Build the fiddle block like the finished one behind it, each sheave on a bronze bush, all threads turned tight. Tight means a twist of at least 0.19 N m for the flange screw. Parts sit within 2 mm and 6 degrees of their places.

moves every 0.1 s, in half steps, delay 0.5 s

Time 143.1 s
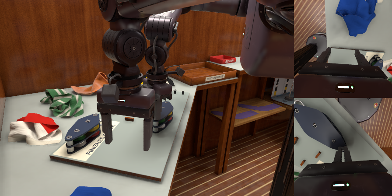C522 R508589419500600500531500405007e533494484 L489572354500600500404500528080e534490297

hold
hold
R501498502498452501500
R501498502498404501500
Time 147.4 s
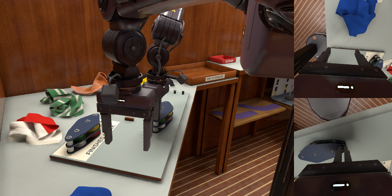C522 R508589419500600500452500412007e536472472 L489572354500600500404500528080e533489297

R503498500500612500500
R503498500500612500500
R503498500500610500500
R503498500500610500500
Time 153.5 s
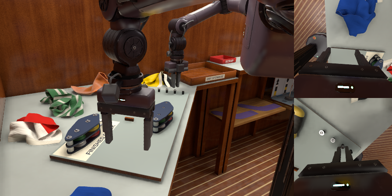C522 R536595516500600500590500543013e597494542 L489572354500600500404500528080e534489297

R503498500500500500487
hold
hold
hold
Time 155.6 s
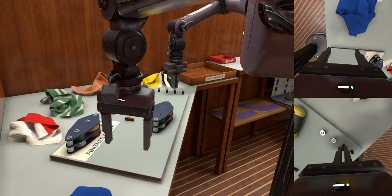C522 R535591515500600499590501544007e598492542 L489572354500600500404500528080e534489297

R475498399498478501500
R476500401500478500500e408488453
R476500401500478500500
R475498402498480501500
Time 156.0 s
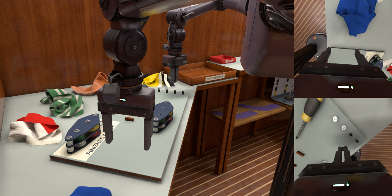C522 R531583499500600500583500556007e584489539 L489572354500600500404500528080e534489297

R475498402498480501500
R475498402500478500500e423494424
R475498402500478500500e428474411
R475498402498480501500e439480413
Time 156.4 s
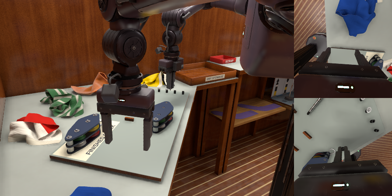C522 R525583477500600500572500569007e564487529 L489572354500600500404500528080e534489297

R475498402498480501500e448496414
R477500408498480501500
R482508427500482500500
R488512450500484500500
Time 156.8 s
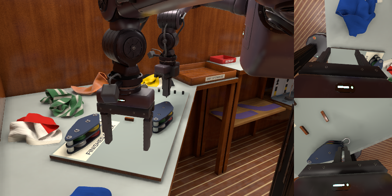C522 R518583454500600500560500580007e547484512 L489572354500600500404500528080e534489297

R494508477
R499502496498498501500
R504498502
hold
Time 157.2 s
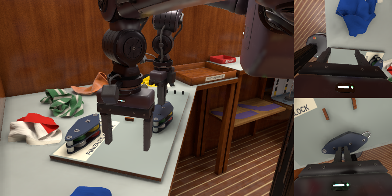C522 R512584433500600500547500588007e537485494 L489572354500600500404500528080e534489297

hold
hold
hold
hold
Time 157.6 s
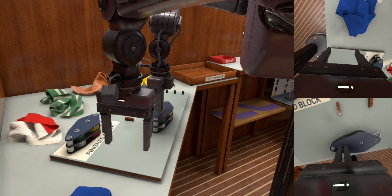C522 R511585428500600500542500591007e536486491 L489572354500600500404500528080e534489297

hold
hold
hold
R503500503
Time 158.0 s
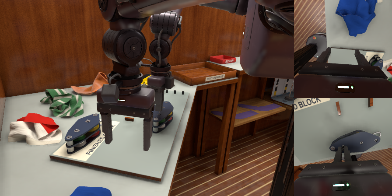C522 R511585428500600500542500591007e536486491 L489572354500600500404500528080e534489297

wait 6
R501506502
R500514503
R500514503
R501510502
R501506502
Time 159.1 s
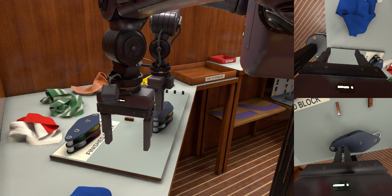C522 R511585429500600500542500591007e536486492 L489572354500600500404500528080e534489297

hold
hold
hold
R501500502500550500500
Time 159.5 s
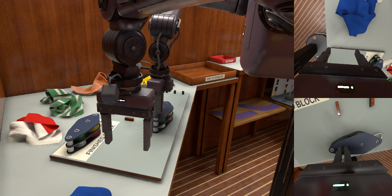C522 R511588429500600500542500591007e535487491 L489572354500600500404500528080e534489297

R503500500500600500500e499524508
R503500500498616501500e500508503
R503500500500616500500e499506498
R503500500500616500500e499504498
R503500500500618500500e499502496
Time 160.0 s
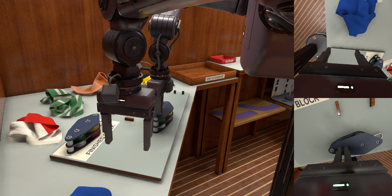C522 R511588429500600500546500589007e535489492 L489572354500600500404500528080e534489297

R500500500500618500500e499496496
R500498500498618501500e500502500
R500498500498616501500e500502500
R501498502500616500500
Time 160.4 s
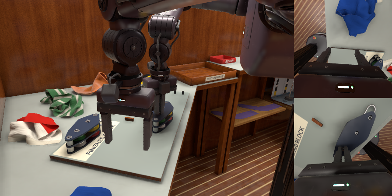C522 R511588429500600500598500521007e535490492 L489572354500600500404500528080e534489297

R501498502500618500500e499522506
R503498500500610500515e499504498
R503498500500568500500
hold
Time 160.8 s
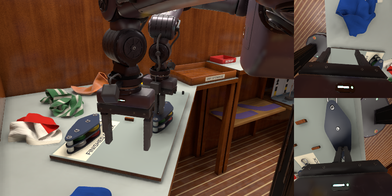C522 R511588429500600500577500436007e535490492 L489572354500600500404500528080e534489297

hold
hold
hold
hold
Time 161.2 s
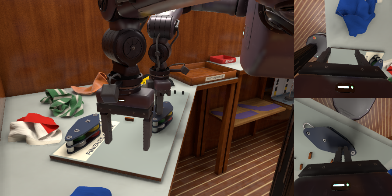C522 R511588429500600500506500400007e535492493 L489572354500600500404500528080e534489297

hold
R503498503498452501500e500482490
R503498503498402501500
R503498500500384500500
R503500500501382502500e499466480
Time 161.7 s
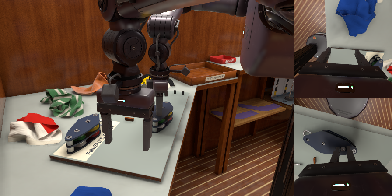C522 R511588429500600500502500400022e535492493 L489572354500600500404500528080e534489297

R501500502501384502500
R501498502500384500500
R503498500500382500500e502466480
R504498502500382500500
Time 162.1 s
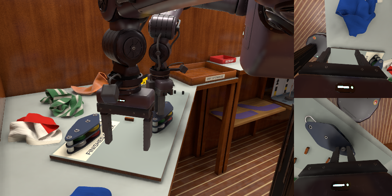C522 R511588429500600500567500425022e535487491 L489572354500600500404500528080e534489297

R501498502500384500500e504464473
R501498502500384500500
R501498502500382500500
R503498500498382501500e508466468
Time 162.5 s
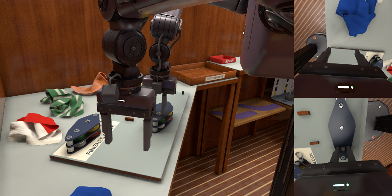C522 R511588429500600500600500494022e536479487 L489572354500600500404500528080e534489297

R503498500498384501500
R503498503500384500500
R501498502500384500500e504486479
R503498500500382500500e501496492
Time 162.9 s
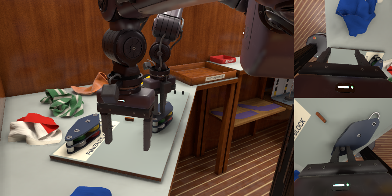C522 R511588429500600500567500575022e537472482 L489572354500600500404500528080e534489297

R501500502500382500500e497504497
R501500502500384500500e499502498
R501498502498384501500e499502498
R503498500498384501500e500500500
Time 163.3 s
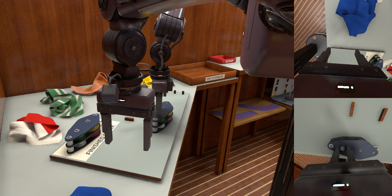C522 R511588429500600500484500599022e539465476 L489572354500600500404500528080e534489297

R504498502500382500500e497504500
R503500503500382500500e499502498
R501500502500384500500e499502496
R503498500500384500500e497504497
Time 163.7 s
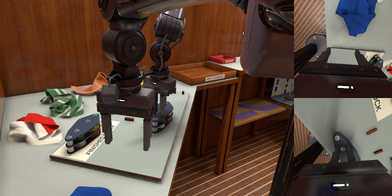C522 R511588429500600500413500549022e539465476 L489572354500600500404500528080e534489297

R502498499500382500500e501496492
R501500502500392500478
R503498500500432500500
hold
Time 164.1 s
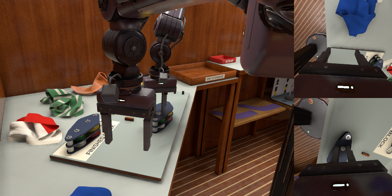C522 R511588429500600500407500462022e539465476 L489572354500600500404500528080e534489297

hold
R503500503498500501500
hold
hold
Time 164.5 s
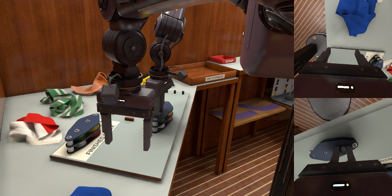C522 R511588429500600500457500410022e540463472 L489572354500600500404500528080e534489297

hold
R501500502500548500500
R501500502500596500500
R501500502500612500500
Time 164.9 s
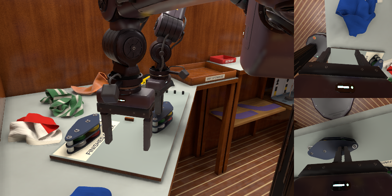C522 R511588429500600499458499409007e540463473 L489572354500600500404500528080e534489297

R503500503500614500500
R503500503500614500500
R503500503500614500500
R504500502500612500500
R504500502500612500500e494532518
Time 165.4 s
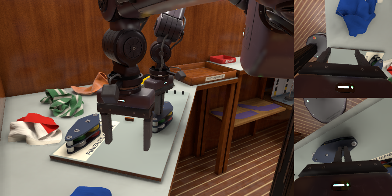C522 R511588429500600500422500438007e538467478 L489572354500600500404500528080e533489297

R503500500500612500500
R503500500500614500500
R503500500500614500500
R503500500498614501500
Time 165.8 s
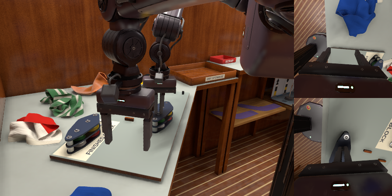C522 R510588429500600500405500530007e536475485 L489572354500600500404500528080e534489297

R503500500498612501500e497532513
R503500500499612498500
R503500500499612498500
R503500500500614500500e498518501
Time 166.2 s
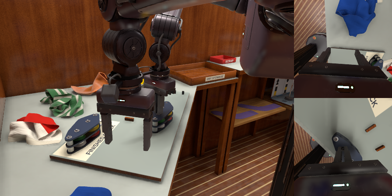C522 R510588429500600500452500588007e536483489 L489572354500600500404500528080e534489297

R504500499500614500500e499504498
R504500499500612500500e499500496
R503500500500612500500e499504498
R503500500500612500500e499494496
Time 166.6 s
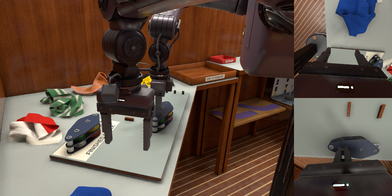C522 R510588429500600500536500593007e535490492 L489572354500600500404500528080e534489297

R503500500498614501500
R503500500498614501500e500502500
R503500500500614500500e499500498
R502500499500614500500e498498494
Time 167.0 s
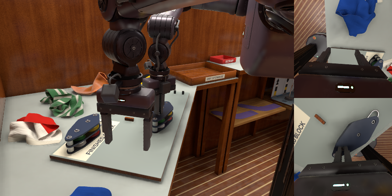C522 R510588429500600500597500523007e535491492 L489572354500600500404500528080e534489297

R502500499500612500500e499504498
R502500499498604501515
R503500500498566501500
hold
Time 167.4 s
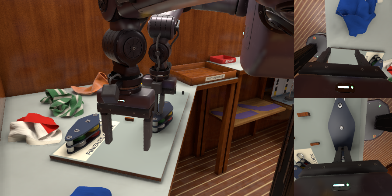C522 R511588429500600500586500449007e535490492 L489572354500600500404500528080e534489297

hold
R503500500500500500500
R501500502
hold
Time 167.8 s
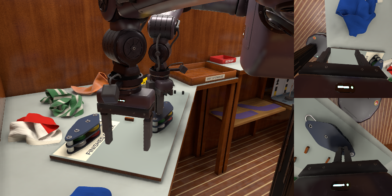C522 R511588429500600500525500403007e535493493 L489572354500600500404500528080e534489297

hold
hold
R503498500500452500500e498484491
R503498500500402500500
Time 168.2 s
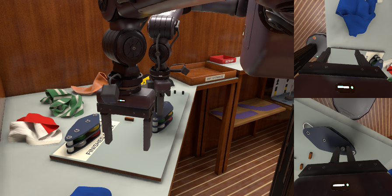C522 R511589429500600500521500402022e535493493 L489572354500600500404500528080e534489297

R503498500500386500500
R503500500500386500500e500468487
R501498502500386500500
R503498503500386500500e502464483
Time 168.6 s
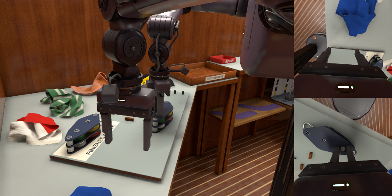C522 R511589429500600500535500406022e535492492 L489572354500600500404500528080e534489297

R503500503500384500500
R501498502500384500500
R503498500500386500500e504466476
R504498502500386500500
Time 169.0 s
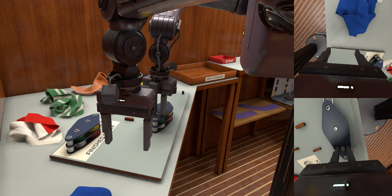C522 R510589429500600500594500467022e535485490 L489572354500600500404500528080e534489297

R501498502500386500500
R501498502498386501500e506466469
R501500502498386501500
R504498502500386500500
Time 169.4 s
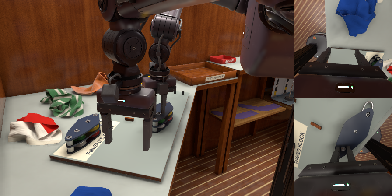C522 R511589429500600500586500552022e536477485 L489572354500600500404500528080e534489297

R504498502500386500500e503486482
R501498502500384500500e501498494
R501500502500386500500e499500493
R501498502500386500500e499500496
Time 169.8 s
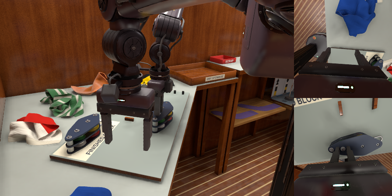C522 R510589429500600500515500599022e538469480 L489572354500600500404500528080e534489297

R503498500500386500500e497506503
R503500500498384501500e498506504
R501500502498384501500e500500497
R503498503500386500500e499500496
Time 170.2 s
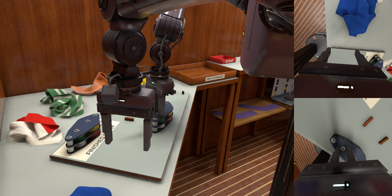C522 R510589429500600500433500574022e538467477 L489572354500600500404500528080e534489297

R504498502500386500500e499502498
R503498500500386500500e501496492
R501498502500384500500
R501498502500392500478
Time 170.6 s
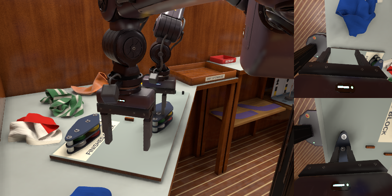C522 R510589429500600500400500496022e539467477 L489572354500600500404500528080e534489297

R503500500500434500500
R504500502
hold
hold
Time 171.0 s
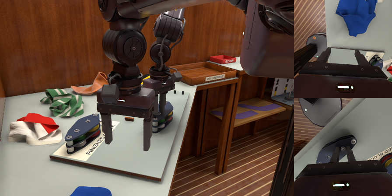C522 R510589429500600500448500414022e539465475 L489572354500600500404500528080e534489297

hold
hold
hold
R503498503501548502500
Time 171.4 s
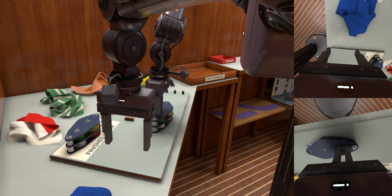C522 R511589429500600500465500406008e540463472 L489572354500600500404500528080e534489297

R501498502501598502500
R501498502500614500500
R501498502498614501500
R503498500498614501500
R503498500500614500500
R503498500500614500500e492532519
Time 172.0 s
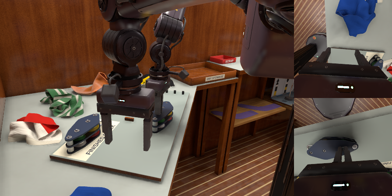C522 R511589429500600500442500418008e539465476 L489572354500600500404500528080e534489297

R503498500498614501500
R503498500498614501500
R503498500500614500500
R503498500500614500500
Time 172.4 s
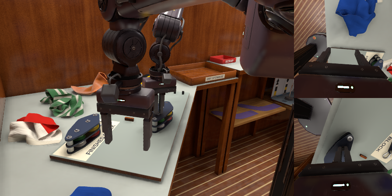C522 R510589429500600500400500492008e537473483 L489572354500600500404500528080e534489297

R503498500498614501500e498530517
R503498500498614501500
R503498500500616500500
R503498500500614500500
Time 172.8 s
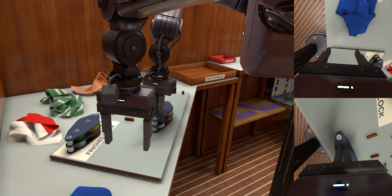C522 R510589429500600500430500571008e536481488 L489572354500600500404500528080e534489297

R503498500500614500500e498516501
R503498500498614501500e500502500
R503498500498614501500e500500500
R503498500499616498500e500504503
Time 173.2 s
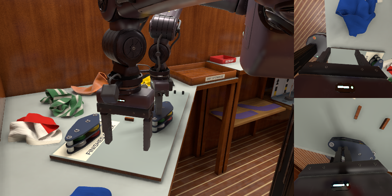C522 R510589429500600500510500599008e535488492 L489572354500600500404500528080e534489297

R503498500499616498500e499502496
R503498500500614500500e499504498
R503498500500614500500e499496496
R503498500500614500500e499502498
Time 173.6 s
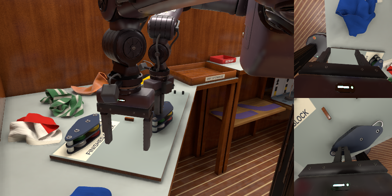C522 R510589429499600500583500556008e535490492 L489572354500600500404500528080e534489297

R503496500500614500500e499500496
R503496500498616501500e500506500
R503496500498608501514
R503496500500566500500
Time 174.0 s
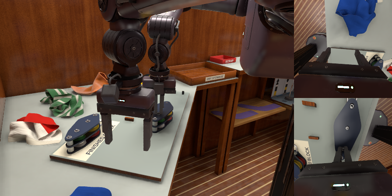C522 R510589429500600500596500471008e535490492 L489572354500600500404500528080e534489297

R501496502500522500500
hold
hold
hold
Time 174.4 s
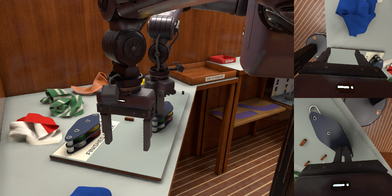C522 R511589429500600500540500408008e535493493 L489572354500600500404500528080e534489297

hold
hold
R503500500500452500500e498484491
R503500500500402500500
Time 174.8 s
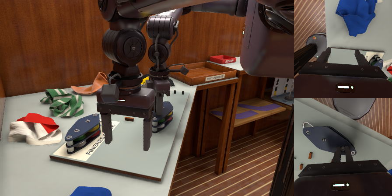C522 R510588429500600500521500402022e535493493 L489572354500600500404500528080e534489297

R503498500500386500500e500464487
R504498502500386500500
R503498503500386500500
R501498502500386500500e500468482
R503500500498386501500
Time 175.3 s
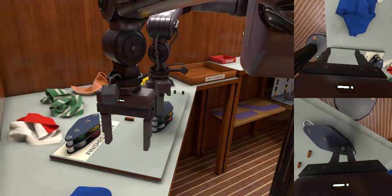C522 R510589429500600500545500411022e535490492 L489572354500600500404500528080e534489297

R503500500498386501500e502466477
R504498502500386500500
R503498503500386500500
R501498502500386500500e504468473
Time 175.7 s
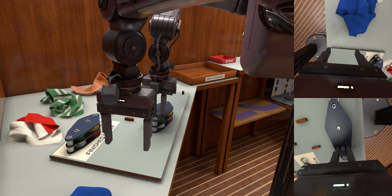C522 R510589429500600500599500488022e536483489 L489572354500600500404500528080e534489297

R501498502501386502500
R503498500498386501500
R503498500500386500500e508470468
R503498503500386500500e505480478
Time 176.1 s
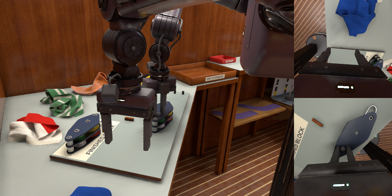C522 R511589429500600500579500561022e536475485 L489572354500600500404500528080e534489297

R503500500500386500500e501496494
R503500500498386501500e500500497
R501498502498384501500e500500497
R503498503500384500500e499504498
